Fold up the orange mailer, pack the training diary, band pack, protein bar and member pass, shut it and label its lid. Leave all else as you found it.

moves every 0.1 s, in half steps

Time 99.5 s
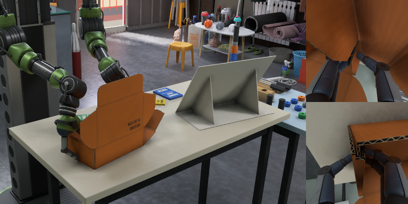C522 R441682569531595494563484576023t500483643i512525645m488521645e367597631 L487677607513578439581527552000t500506644i512493647m488493646e434600707

R502500499t500513497i500494499m500489497
Rt500513496i500494499m500489497
Rt500513496i500494499m500488497
Rt500513495i500494499m500486496
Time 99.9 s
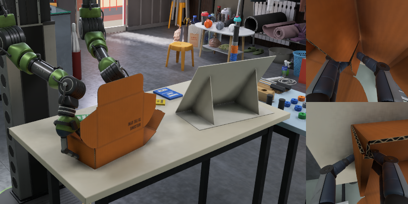C522 R441682569532595495563483576014t500488642i512519644m488517645e367597631 L487677607513578439581527552000t500506644i512493647m488494646e434600707

Rt500514495i500494499
Rt500515494i500493498m500485495
Rt500516493m500485494
Rt500517493i500493498m500484494
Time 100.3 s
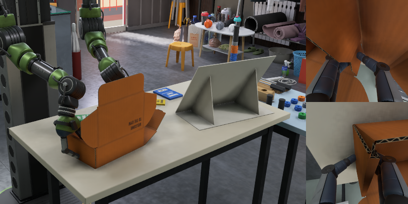C522 R441682569532595495563483576006t500491642i512515643m488512644e367597631 L487677607513578439581527552000t500506644i512492647m488494646e434600707

Rt500516493i500494498
R504496500503502497500t500517493m500485495
R504496500507502492500i500494498m500485494
R504494498510500489500
R504494498512500488500i500493497m500484493
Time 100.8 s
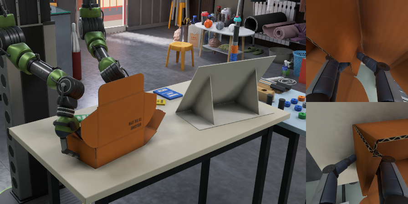C522 R441682569534594498563479575004t500492643i512514643m488513645e366597631 L487677607513578439581527552000t500506644i512492647m488494646e434600707

R504494500508500490500
hold
hold
R505496502501500497500
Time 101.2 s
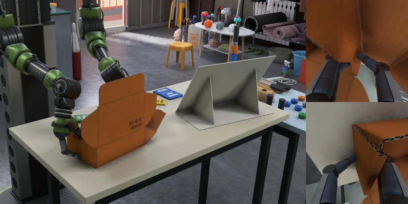C522 R441682569537593501562474574004t500492643i512514643m488513646e365597631 L487677607513578439581527552000t500506644i512492647m488494646e434600707

hold
hold
R505498502496500502500
R505502502489500509500
R506504504482500515500
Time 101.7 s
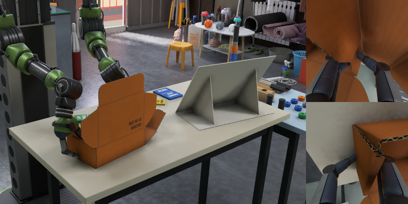C522 R441682569535594498562479575004t500492643i512514643m488513646e366597631 L487677607514578439581527552000t500506644i512492647m488494646e434600707

R507506506480500518500t500515493i500492496
R507508506482500515500
R506508504489500509500
R503508503494500505500
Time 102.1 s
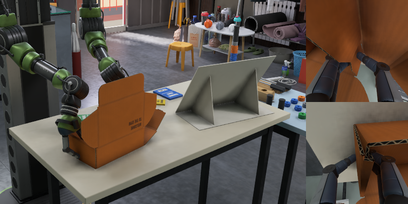C522 R441682569527596489563491577004t500492643i512513642m488512645e368596631 L487677607514578439581527552000t500506644i512492647m488494646e434600707

R503508503
hold
hold
Lt500490496i500521487m500516491
Lt500497499i500506497m500505498
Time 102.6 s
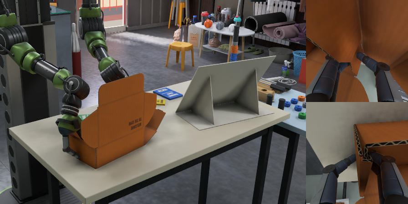C522 R441682569526596488563493577004t500492643i512513642m488512645e369596631 L487677607513578439581527552000t500506643i512492648m488494646e435600707

Lt500501500i500499500m500499500
Lt500503501i500498500m500498500
Lt500504500i500498499m500497499
Lt500505500i500496499m500495499
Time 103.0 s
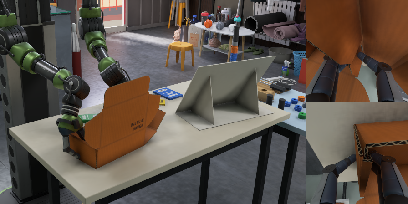C522 R441682569527596488563492577004t500492643i512513642m488512645e369596631 L487678607513579439581527552004t500510644i512488648m488491646e435600707

Lt500513501i500489499m500489500
Li500491499
Ri500491496m500485494 Lt500507501i500495499
Li500499500
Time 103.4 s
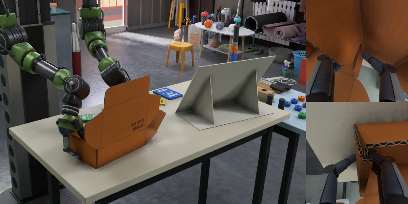C522 R441682569527596488563492577004t500492643i512513642m488512645e369596631 L487678607513579439581527552024t500521645i512480646m488481646e435600707

hold
hold
L499500503501500502500
L491496513504496505500
L478492525509490509500
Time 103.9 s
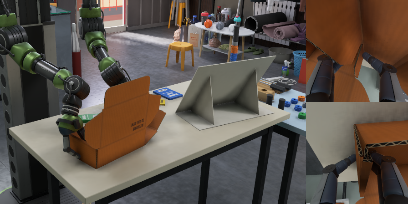C522 R441682569527596488563492577004t500492643i512513642m488512645e369596631 L486678608512579440581527552024t500521645i512480647m488480646e435600707

Rt500514494 L468490536512484512500
L464488543514482516500
L464490543514482516500
L470490536513484514500
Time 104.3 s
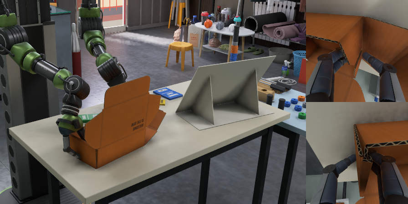C522 R441682569527596488563492577004t500492643i512513642m488512645e369596631 L481676614511584447573529562024t500521645i512480647m488480646e433600711

L481494522
hold
L497500503
hold
hold
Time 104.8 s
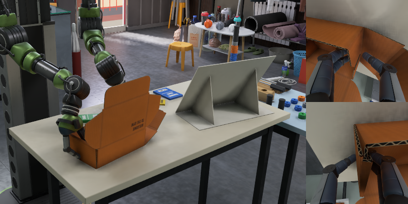C522 R441682569527596488563492577004t500492643i512513642m488512645e369596631 L478675617510586451569530566024t500521645i512480647m488480646e432600712

hold
hold
L501500502
Ri500490496
hold
L500500500
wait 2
Li500501500
L501500502501500502500t500496500i500505500m500505500
L503500501i500505500
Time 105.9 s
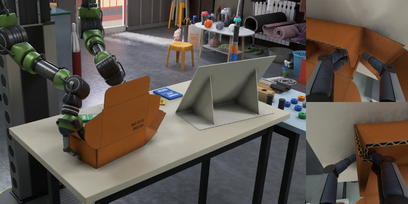C522 R441682569527596488563492577004t500492643i512513642m488512645e369596631 L478676617510586451569530566022t500520645i512481647m488481646e433600712

Lt500496500i500505500
Lt500496500i500506500m500505500
Lt500496500i500505500m500505500
Lt500496500i500506500m500505500
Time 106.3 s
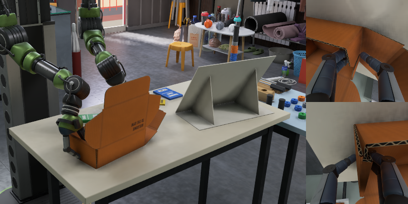C522 R441682569527596488563492577004t500492643i512513642m488512645e369596631 L479676617509587451569530566011t500515645i512488647m488487647e433600711

Ri500489495m500486495 Lt500496501i500506500m500505500
L500500500t500496501i500506500m500505500
L502504499503502503500t500495500i500505500m500505500
L503510497504502505500t500498499i500502499m500501500
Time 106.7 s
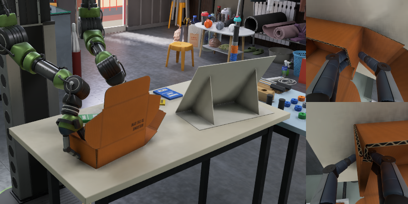C522 R441682569527596488563492577004t500492643i512513642m488512645e369596631 L479676617509587451569530566001t500511646i512493648m488492647e433600711

L505512496507502506500t500491496i500508496m500506497
L505514496507500506500t500483491i500515492m500513493
L504510498t500478487i500520489m500518490
L502508499504500505500t500479488m500517491
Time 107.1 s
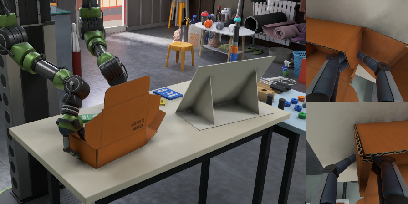C522 R441682569527596488563492577004t500492643i512513642m488512645e369596631 L480678616506589454568530567000t500508644i512494646m488493646e434600707

Lt500480489
Rt500513495 Lm500517491
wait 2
Rt500507497i500494497m500493497
R501506502t500500499i500499500m500499500
R501502502t500499500i500501500m500501500
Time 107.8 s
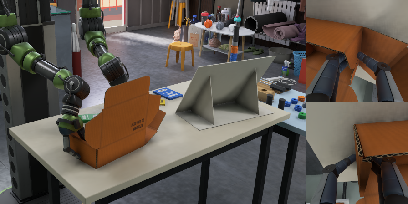C522 R441682569527596488563492577005t500491643i512513642m488513645e369596631 L480678616505589455568530567000t500508644i512494646m488493646e435600706

R501500502t500498500i500503500m500503500
Rt500497500i500504500m500504500
Rt500497500
Rt500497500m500502500
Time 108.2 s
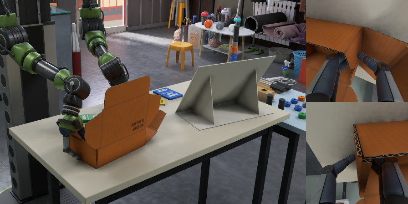C522 R442682569526596488563492577012t500487643i512517642m488516645e369596631 L480678616505589456568530567000t500508644i512494646m488493646e435600707

Rt500494501i500501502m500502501
R498498501t500493502i500501503m500503501
Rt500491502i500505503m500507501
Rt500487501i500511502m500512501 Lt500481490i500520490m500518491
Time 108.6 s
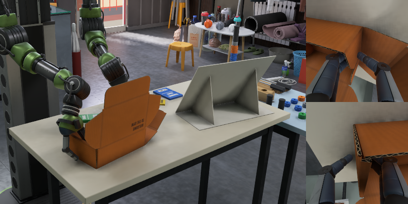C522 R441682569526596488563492577020t500481645i512519645m488519646e369596631 L480678616505589456568530567000t500508644i512494646m488493646e435600707

Rt500489500
Ri500507501m500507500
Rt500497500i500504501
hold
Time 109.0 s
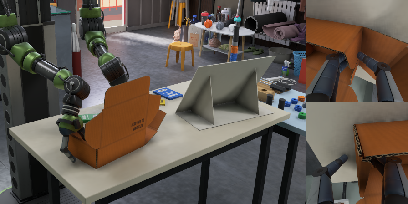C522 R441682569526596488563492577044t500469645i512530647m488530647e369596631 L480678616505589456568530567000t500508644i512494646m488494646e435600707

Ri500501500
hold
R501494502
R503476503502502499500
R503454503504504498500
R506440504503504497500
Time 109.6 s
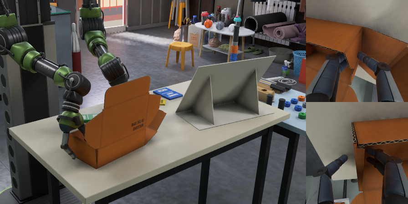C522 R442679569527596488564491576044t500469645i512530647m488530647e368597632 L480678616505589456568530567000t500508644i512494646m488493646e435600707

R506430504505504496500
R508412507509500487500
R510398513514498478500
R518418525514498478500
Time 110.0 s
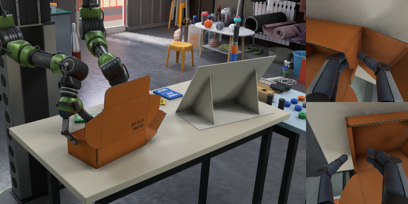C522 R444663571535594494563481575044t500469645i512530647m488530647e364598634 L480678616505589455568530567000t500508644i512494646m488494646e435600707

R526454532510498484500 Lt500482491i500521489m500518490
R524498529
R515522518
R506530508
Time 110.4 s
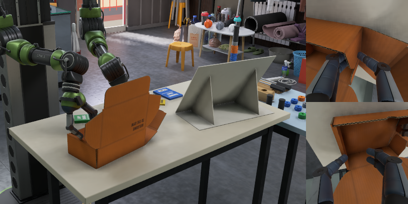C522 R447661575539592497562476575044t500469645i512530647m488530647e363598635 L480678616505589456568530567000t500508644i512494646m488494646e435600707

R502530504
R502536504t500498501
R502540504
R502540505 L501504502
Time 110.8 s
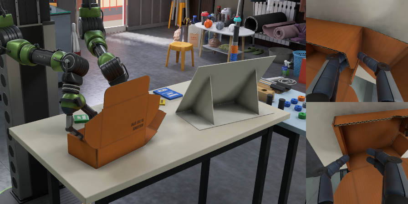C522 R447662574538592495563478575040t500473643i512530647m488530647e364598634 L479678616505589455568530567000t500508644i512494646m488494646e435600706

Rt500494504
Rt500492504
Rt500491505
Rt500489505
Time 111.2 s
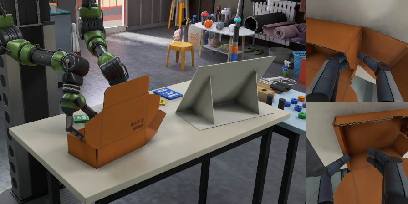C522 R447662574538592494563479575040t500474643i512530647m488530647e364598634 L480678616505589455568530567000t500508644i512494646m488494646e435600706

R503532507t500495504i500497500m500497500 Lt500485493i500517492m500515493
R503510507t500500503i500495500m500495500 Lt500494497i500507497m500506497
R500486504t500501502i500495500 Lt500501500i500499500m500499500
R489482490510498493500t500503501i500495500m500495500 Lt500502500i500498500m500498500
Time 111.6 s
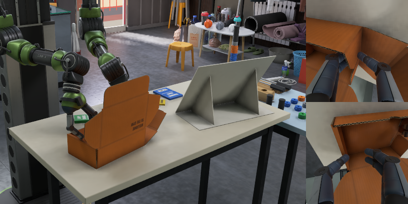C522 R447662575538593496562478575036t500473646i512526647m488526646e364598635 L480678616505589456568530567000t500509644i512492647m488492646e435600706

R473490470511498491500t500505500i500495500m500495500 Lt500503500i500498499m500497499
R467514467t500505500i500495500m500495500 Lt500504500i500497499m500497499
R471542476501500497500t500505500i500495500m500495500 L495494504t500513501i500487500m500488500
R484556490496500502500t500505500i500495500m500495500 L494478511t500520501i500480500m500481501
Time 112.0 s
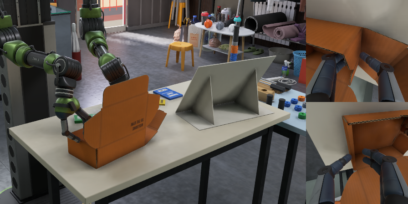C522 R443665570541591500561473574024t500479645i512520647m488520646e362598634 L480678617505589456568530567017t500518645i512484646m488484646e435600707

R494554496t500505500i500495500m500495500 L497456521i500482500m500483501
R500536500t500505500i500495500m500495500 L498432534i500489500
Rt500505500i500495500m500495500 L499412547m500495500
Rt500505500i500495500m500495500 L519398551498502505500
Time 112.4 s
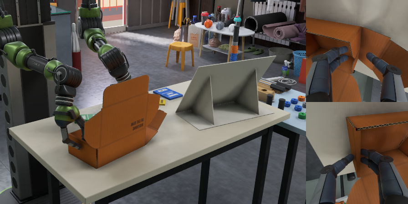C522 R443671569540592499561474575012t500485646i512514647m488514647e362598633 L479666622504589455568530567044t500531645i512470646m488470647e432600713

Rt500499500i500495500m500495500 L546394554497504512500
Rt500498500i500495500m500495500 L582416564496506520500
Ri500495500m500499500 L606450575495506522500
Ri500494500m500501500 L622486585496506524500
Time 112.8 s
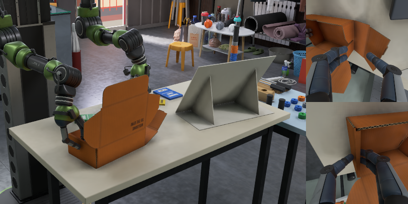C522 R443671570540592498561474575009t500484646i512509647m488511647e362598633 L493653633493588453566540564045t500531645i512470646m488470647e431600716

Rt500504499i500497499m500497499 L627510585495504522500
Rt500513495i500491495m500490496 L620538581495504522500
Rt500521490i500485492m500483493 L606558575495504522500
Rt500523488i500482490m500482491 L573552555497504517500
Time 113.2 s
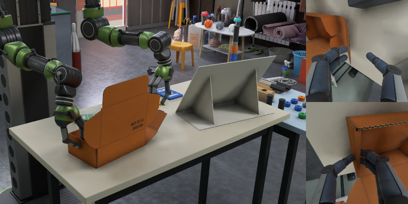C522 R443671569540592498561475575005t500487645i512508646m488509646e362598633 L511658645480585450562550561045t500531645i512470646m488470647e438600710

Ri500482491
hold
hold
hold
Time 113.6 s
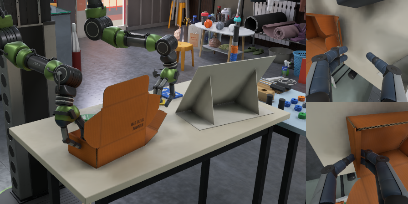C522 R443671570540592498561475575004t500487644i512508646m488509646e362598633 L515662649477583450560553560045t500531645i512470646m488470647e442599709

hold
hold
L503508503
L506518504500502500500
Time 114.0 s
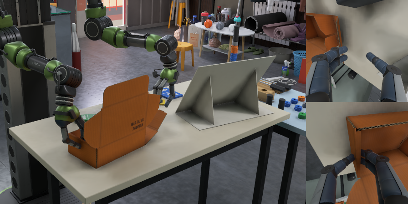C522 R443671569540592498561475575004t500487644i512508646m488509646e362598633 L516662649477583450561553560045t500531645i512470646m488470647e442599709

L501542497
L486554484
L463528462501500497500
L443482442501498493500
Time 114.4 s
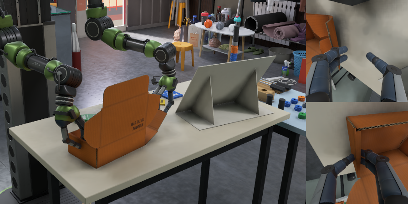C522 R443671570540592498561475575004t500487644i512508646m488509646e362598633 L513669645477584450561552559045t500531645i512470646m488470647e443599708

L428446429500498491500
L421434422500498491500
L412442413503498492500
L403454402506498493500
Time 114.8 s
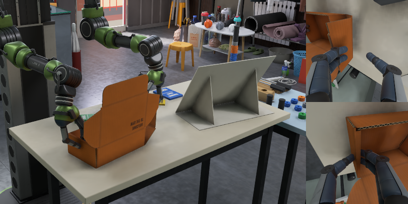C522 R443671570540592498561475575004t500487644i512508646m488509646e362598633 L500659632482586451563548561045t500531645i512470646m488470647e438600709

L397478393506498493500
L399500394507500492500
L415526414508500494500
L433542436508500494500i500499501
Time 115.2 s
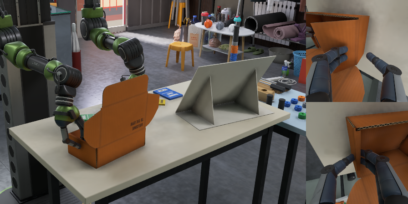C522 R443671569540592498561475575004t500487644i512508646m488509646e362598633 L485660615486589456565542564044t500531645i512472646m488470647e438599704

L455554459507498492500
L471558474508498490500i500496501
L482554489517496479500i500495501
L488546497525494467500i500496501
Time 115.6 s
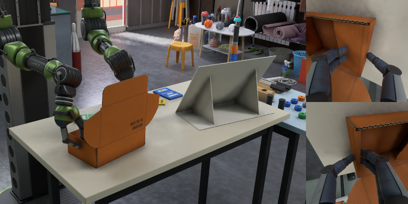C522 R443671569540592498561475575004t500487644i512508646m488509646e362598633 L480668610492592461566534567045t500531645i512469647m488470647e438599699

Rt500520490m500482491 L488544499522492452500
L488548499515492447500
L493548499512494455500i500501500
L496544500512496468500i500502500
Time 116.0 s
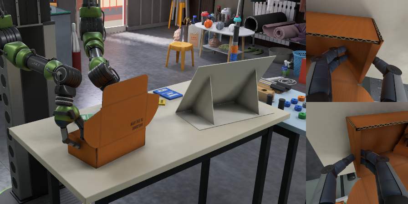C522 R443671569540592498561475575004t500487644i512508646m488509646e362598633 L479677610522594473568505573047t500532645i512466647m488470647e437598693

L498530501i500503500
L498514501506498493500i500504500
L501504502
Li500504499
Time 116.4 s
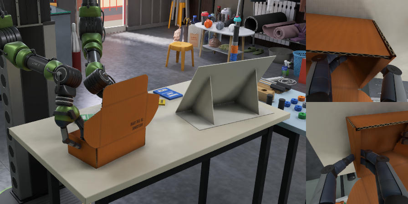C522 R443671569540592498561475575004t500487644i512508646m488509646e362598633 L479680610526593476568499574046t500532645i512468647m488470647e436597689

hold
Lt500496500i500502499m500504500
L502502505i500501500m500505500
L506504508t500501500m500505500
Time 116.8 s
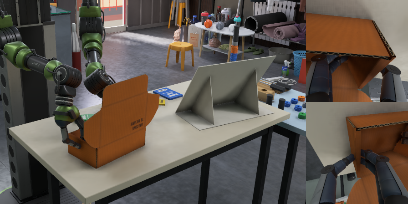C522 R443671569540592498561475575004t500487644i512508646m488509646e362598633 L479681610526594476568499574042t500529645i512468647m488473647e437597689

L507506510i500501500m500505500
L506504508t500494499i500505499m500504499
L506504508498498501500t500493499
L506504508496500502500
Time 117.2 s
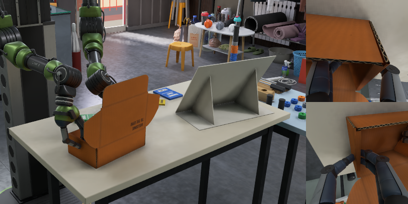C522 R443671569540592498561475575004t500487644i512508646m488509646e362598633 L480682611526593476567500574036t500525644i512471646m488474646e437597690

L504502509492500506500t500496499i500504499m500504499
L504500509489502509500i500505499m500505499
L504500509486504513500t500497500i500504500
L504498509486504513500i500504500m500505499
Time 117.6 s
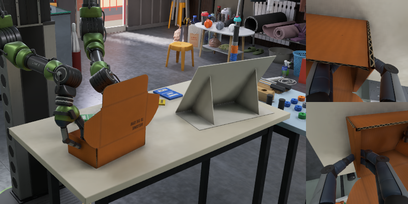C522 R443671569540592498561475575004t500487644i512508646m488509646e362598633 L481682612520593470568509573031t500522644i512473646m488476646e437598694

Rm500481490 L506498508486504513500t500497500i500505500m500506499
L504496509489502509500t500496499i500506499m500507499
L505498506t500495499i500507499m500509499
Lt500495499i500508499m500510498
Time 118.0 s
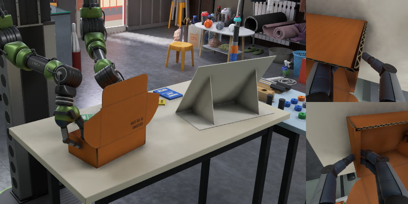C522 R443671570540592498561474575004t500487644i512508646m488509646e362598633 L482682613515592464569516571026t500518644i512474646m488476647e437599698

L502500505t500495498i500509498m500511497
L502500505t500494498i500510498m500512497
L502500505500500500500t500493498
Lt500493498i500511497m500513496
Lt500492498m500514496
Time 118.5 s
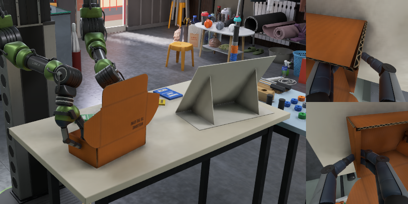C522 R443671570540592499561474575004t500487644i512508646m488509646e362598633 L482682613515592464569517571024t500517643i512475647m488477647e437599698

Lt500492497i500512497m500515496
Lt500491496i500513496m500515495
L501500506500500500500m500516495
L501498506497500503500t500490496i500514496m500517495
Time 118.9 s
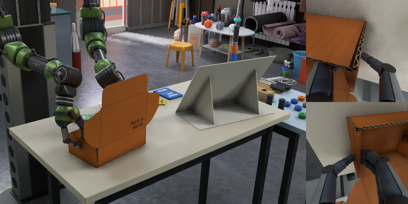C522 R443671570540592499561474575004t500487644i512508646m488509646e362598633 L482682613515592464569517571023t500517643i512475646m488477647e437599698

L502498505492500506500t500489496i500514496
L502496505489500509500i500515495m500518494
L502496505489500509500t500488495i500515495
Lt500486495i500516495m500519493
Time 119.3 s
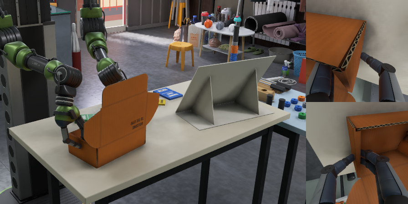C522 R443671570540592498561474575004t500487644i512508646m488509646e362598633 L482682613511591459568524570019t500515643i512479646m488480646e436599701

hold
Lt500486495i500514496m500519494
Lt500486494i500513496m500518494
Lt500484493i500513495m500518493
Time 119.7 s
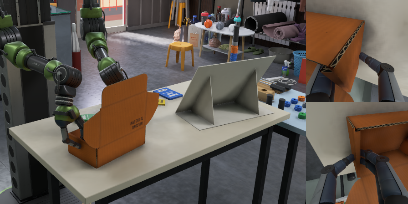C522 R443671569540592498561475575004t500487644i512508646m488508646e362598633 L482682613510590458568525569011t500512642i512484645m488484645e436599702

hold
L498496501t500484493i500509497m500516494
L498496501496500502500
L499496503494500505500
